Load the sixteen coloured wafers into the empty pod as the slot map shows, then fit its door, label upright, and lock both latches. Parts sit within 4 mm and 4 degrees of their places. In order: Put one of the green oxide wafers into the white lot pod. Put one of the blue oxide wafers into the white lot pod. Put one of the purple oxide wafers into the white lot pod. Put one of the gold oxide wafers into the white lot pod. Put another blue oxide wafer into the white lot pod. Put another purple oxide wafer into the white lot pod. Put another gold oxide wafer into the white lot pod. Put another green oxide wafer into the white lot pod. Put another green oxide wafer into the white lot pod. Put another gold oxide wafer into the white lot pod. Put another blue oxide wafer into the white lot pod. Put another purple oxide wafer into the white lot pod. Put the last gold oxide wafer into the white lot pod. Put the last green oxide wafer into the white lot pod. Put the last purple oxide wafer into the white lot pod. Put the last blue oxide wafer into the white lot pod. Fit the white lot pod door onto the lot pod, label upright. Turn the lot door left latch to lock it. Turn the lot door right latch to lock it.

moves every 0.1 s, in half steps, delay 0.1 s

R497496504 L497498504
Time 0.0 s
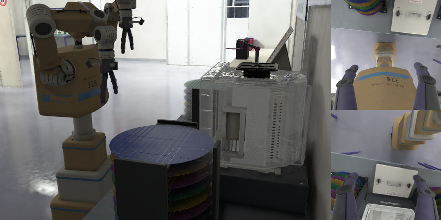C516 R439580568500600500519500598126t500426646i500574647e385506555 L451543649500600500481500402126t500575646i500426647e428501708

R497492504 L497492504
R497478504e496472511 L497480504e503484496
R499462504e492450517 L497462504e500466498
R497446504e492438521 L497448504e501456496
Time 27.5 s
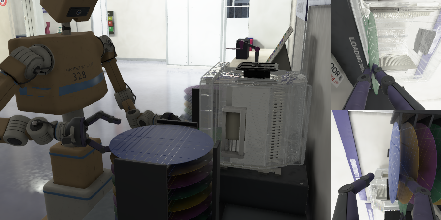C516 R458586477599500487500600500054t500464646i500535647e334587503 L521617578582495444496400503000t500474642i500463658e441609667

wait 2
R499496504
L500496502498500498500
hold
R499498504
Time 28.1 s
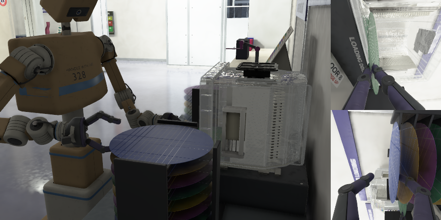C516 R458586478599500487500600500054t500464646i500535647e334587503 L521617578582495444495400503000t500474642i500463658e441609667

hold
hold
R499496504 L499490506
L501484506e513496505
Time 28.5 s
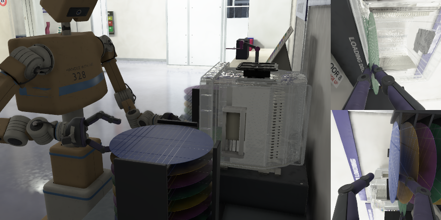C516 R458586478599500487500600500054t500464646i500535647e334587503 L521617578582495444496400503000t500474642i500463658e441609668

L503486505e518494502
L508492502e515494495
L513496499e512494490
L515496495
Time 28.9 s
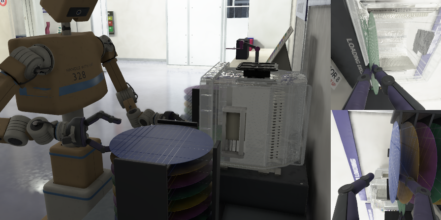C516 R458586478599500487500600500054t500464646i500535647e335588503 L523616578582495444496400503000t500474642i500463658e444608668

L520496494
Ri500501501 L524496495
L532498492
L541498490498498498500
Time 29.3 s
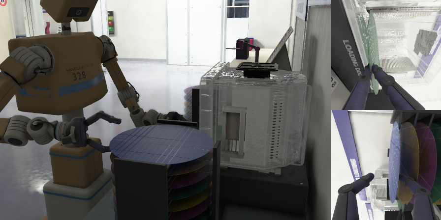C516 R458586478599500487500600500055t500464646i500535647e334588503 L528616576582494444495400503000t500474642i500463658e447606665

L548500485
Ri500501500 L550502484498500498500
L544502487498500498500
Ri500501499 L533500490
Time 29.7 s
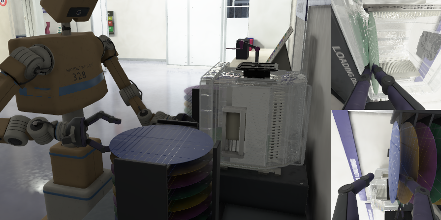C516 R459586478599500487500600500054t500464646i500535647e334588503 L539617572583492444493400504000t500474642i500463658e451600654

L517498497498500500500
Ri500501499
hold
hold
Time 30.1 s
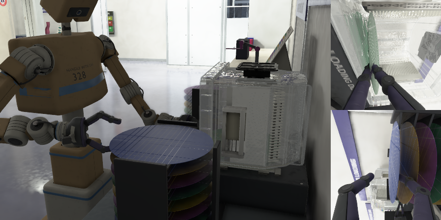C516 R458586478599500487500600500053t500464646i500534646e334588503 L540617572583492444494400505000t500474642i500463658e452598651

Ri500502500
hold
hold
L497494505
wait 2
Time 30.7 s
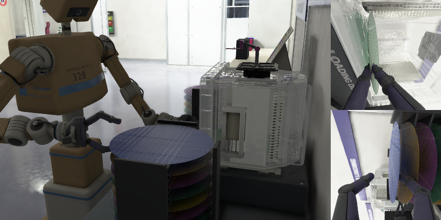C516 R458586478599500487500600500054t500464646i500534646e334588503 L540617572583492444494400505000t500474642i500463658e452598652

Ri500503501
hold
Lt500493496i500516500
Lt500518509i500502500
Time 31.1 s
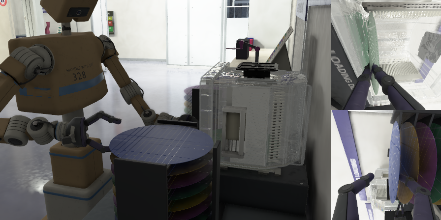C516 R458586478599500487500600500055t500464646i500536647e334588503 L540617572583492444494400505000t500475642i500462658e452598652

Ri500501500 Lt500551515i500484496
L499496504500500500500t500581509i500474493
Lt500582495i500468491
Ri500500499 Lt500551490i500479493
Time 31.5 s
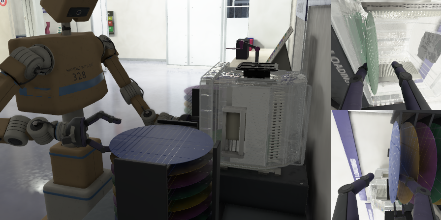C516 R458586478599500487500600500055t500464646i500536647e334588503 L540616572582492444493400505087t500551654i500448654e452598652

Li500479493
Lt500507497i500474491
Ri500501500 Li500470489
Rt500504501i500498501 Lt500501499i500468487
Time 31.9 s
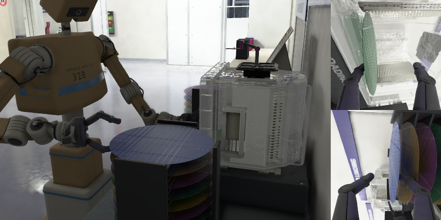C516 R458586478599500487500600500054t500464646i500534646e335588503 L540615572582491444492400506114t500574646i500444652e452598652

Rt500520503i500493505 Li500466486
Rt500542501i500488508 Li500464484
Rt500558491i500480507 Li500462482
Rt500555481i500482504 Li500460480
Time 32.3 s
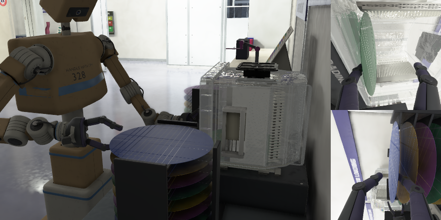C516 R458586478599500487500600500005t500504648i500526654e335588503 L540614572582490444492401506118t500574646i500440651e452598652

Li500459478
Rt500524484i500484500 Li500458477
Ri500479499 Li500457476
Rt500521485i500476498 Li500456474
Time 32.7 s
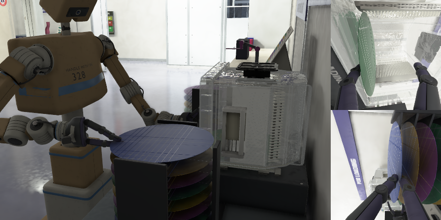C516 R458585478599500487500600500000t500521644i500533658e335588503 L541613572582489444491401506121t500574646i500437650e452597651

Rt500523483i500475498 Li500454473
Rt500525481i500472497 Li500454471
Rt500525480i500468496 L493524507i500454470
Rt500527478i500466496 L477518501
